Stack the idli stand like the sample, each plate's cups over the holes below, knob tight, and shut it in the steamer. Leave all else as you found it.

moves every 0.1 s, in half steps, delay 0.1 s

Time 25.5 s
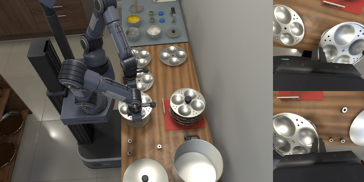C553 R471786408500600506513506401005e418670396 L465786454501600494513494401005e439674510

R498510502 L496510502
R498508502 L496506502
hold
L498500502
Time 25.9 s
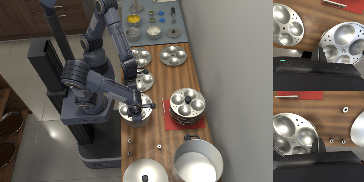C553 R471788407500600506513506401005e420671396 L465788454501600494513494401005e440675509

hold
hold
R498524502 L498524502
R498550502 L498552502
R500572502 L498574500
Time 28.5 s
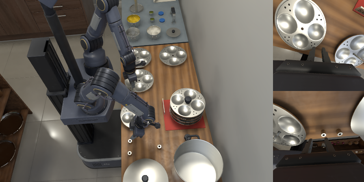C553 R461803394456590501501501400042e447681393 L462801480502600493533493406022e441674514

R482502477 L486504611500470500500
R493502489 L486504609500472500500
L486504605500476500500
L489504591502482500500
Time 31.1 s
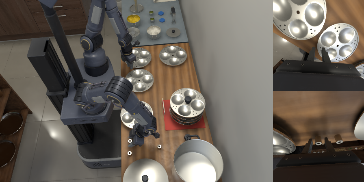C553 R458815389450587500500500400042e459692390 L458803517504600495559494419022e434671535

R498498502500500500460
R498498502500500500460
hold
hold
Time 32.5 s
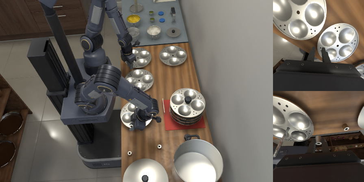C553 R462796405450587500500500400020e448680398 L458803517504600495559494419022e435671535

R516424583
R516430581
R515452575
R512476561
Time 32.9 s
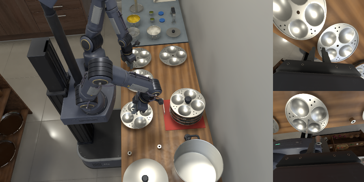C553 R465781422450587500500500400020e442675403 L458803517504600495559494419022e435671535

R505500536
R501512514
R498512502
hold
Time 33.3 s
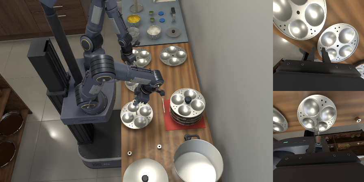C553 R467779431450587500500500400020e445675406 L458803517504600495559494419022e435671535

R498500500
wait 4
R498500500
hold
hold
hold
R498500500
R500502498
R500508498
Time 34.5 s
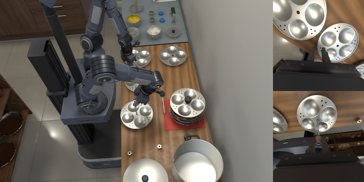C553 R467780431450587500500500400020e445676406 L458803517504600495559494419022e435671535

R500512500
R498516502
R498522500
R498538500
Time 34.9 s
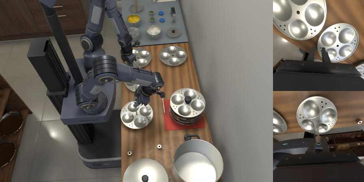C553 R468782431450587500500500400020e447677406 L458803517504600495559494419022e435671535

R498558500
R498570500
R498574500
R498570500
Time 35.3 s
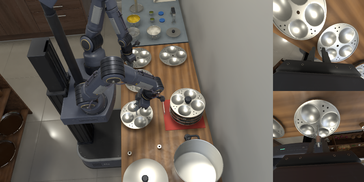C553 R468791431450586500500500400020e455681407 L458803517504600495559494419022e434671535

R498560500
R498544500
R498526500500500498519
R498512500
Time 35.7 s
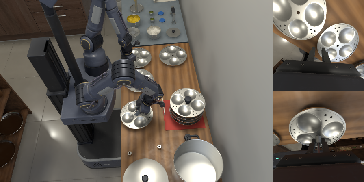C553 R468806431450586500500500400020e464688409 L458803517504600495559494419022e434671535

hold
hold
hold
hold
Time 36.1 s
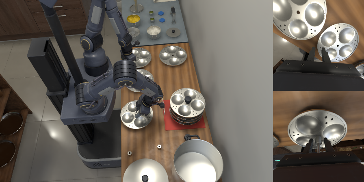C553 R468808430450587500500500400039e465689409 L458803517504600495559494419022e434671535

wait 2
R502476500500498500500
R508450503500496496483
R529434510501490490500
R555434518503484486500
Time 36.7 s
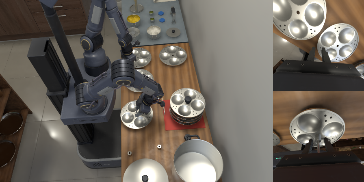C553 R469803431451587500501500400039e461686409 L458803517504600495559494419022e434671535

R584452526503478482500
R598478531505474480500
R603500542506470476500
R597512551508470475500
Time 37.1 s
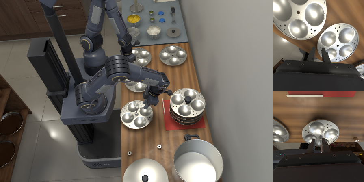C553 R484794435462592496515502401022e459683411 L458803517504600495559494419022e435671535

R571520571510470475500
R540522589512470477500
R506522603514470477500
R476520603514472479500
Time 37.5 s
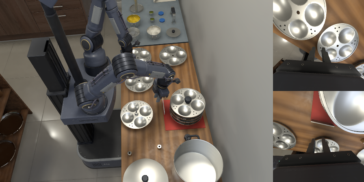C553 R499797449479598496537504407022e465687418 L458803517504600495559494419022e434671535

R457518597513474481500
R449516589513476483500
R450512575511482487500
R458508559507488490500
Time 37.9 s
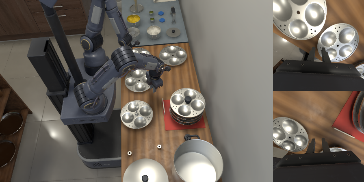C553 R493801470493600502555506416022e464685427 L458803517504600495559494419022e434671535

R469504540504494496500
R480502525
R489502509
hold
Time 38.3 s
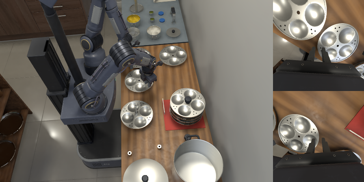C553 R486803479496600505560506420022e462684432 L458803518504600495559494419022e434671535

hold
R498498500
hold
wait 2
R500518500500498500494 L498518498500498500494
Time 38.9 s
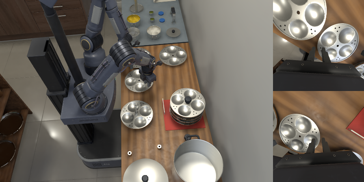C553 R486803479496600505559506420022e462684433 L458803518504600495559494419022e434671535

R500538500e523524512 L496538498
R500552498e527530518 L496548498500498500500
R498548498500498498500e525526520 L496546496500498500500
R496538500500498498500 L496538498
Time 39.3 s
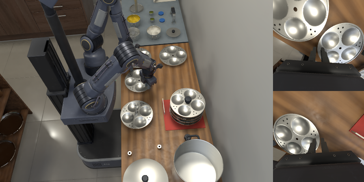C553 R486809479496600505560507420016e466688435 L458810517504600495560494420016e443675530

R498524500 L498524498
R498512500 L498510500
hold
L498502500
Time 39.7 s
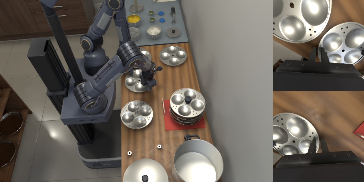C553 R486815479497600505561506421016e468691438 L458815517504600495560494421016e450679525

R498500500500500500484 L498502500500500500484
hold
hold
hold
hold
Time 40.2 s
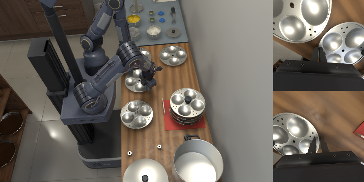C553 R486815480497600505561506421016e468691438 L457815517504600495560493421005e450679525

hold
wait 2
R496484500 L498486498
R496464498 L498466498
R491434489500504500500 L498436494500506500500e420458558
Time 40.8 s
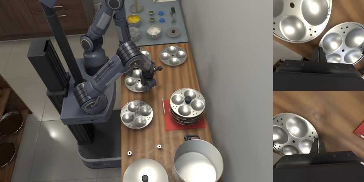C553 R486815479497600505560506421005e468691437 L457815517504600495560494420005e449678525

R484416479500510500500 L499418486500510500500e396456577
R481406462502514500500 L502406474500514498500e390464572
R478408446502516502500 L505406462498516498500e402476555
R477420430502518502500 L506418446498518500500e431486533
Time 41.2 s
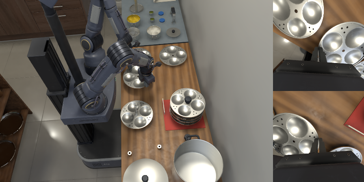C553 R484799475498600505555505417005e458681428 L457799514503600495555494417005e430670538

R478428418500520502500 L507426434498520500500
R479440410500520502500 L508438424500520500500
R477448402500520502500 L510448417498520500500
R477460400500520502500 L508460412498520500500
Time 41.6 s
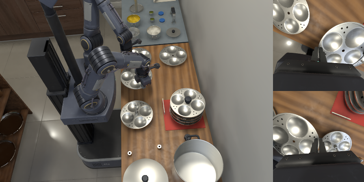C553 R479783459498600506543506410005e442673412 L459784502502600495543494410005e419668542

R476466396498520500500 L511466407498522498500
R476474394498520500500 L509472404500522498500
R478478394500520502500 L511478403500520500500
R480482394500520502500 L511482401498520500500
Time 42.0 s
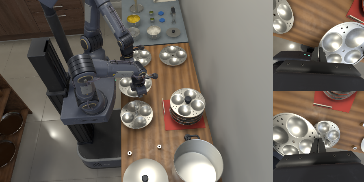C553 R475776438499600506529506405005e424670401 L461777483502600494529494404005e424668534

R480488396500518500500 L511490403498518500500
R481502400500516500500 L509502404498516498500
R484516415498514500500 L508516416498514498500
R490528441498510502500 L506528442498510498500
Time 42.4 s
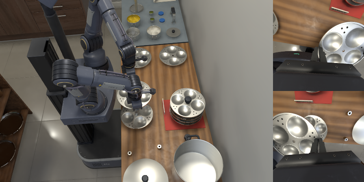C553 R471775416500600507516507402005e410670397 L464775463500600495516495401005e432670521

R492534467500506502500 L502534468498506500500
R495530488 L501530488
R496520498 L500520498
R498510504 L498510502498500498500
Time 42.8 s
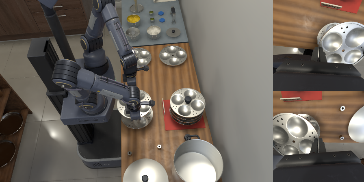C553 R470781407499600507511507401005e412670397 L465781454500600494510494401005e437673512

L498502504
R498498502500500500500
hold
R498498502
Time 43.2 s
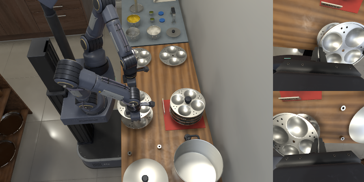C553 R470782407499600506511506401005e413670397 L465782454500600494510494401005e437673511

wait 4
R498498504
hold
hold
hold
L500500500
R502498502 L502500500
